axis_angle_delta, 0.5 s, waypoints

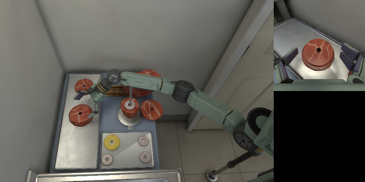R 931 349 72, 21 79 -57, 98 -20 8, 120. Base. Camera 388 591 1089, 33 -43 -84, -75 -66 4

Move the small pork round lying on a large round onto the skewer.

position: 0.4 2.6 -3.5
base: 0.0 0.0 0.0
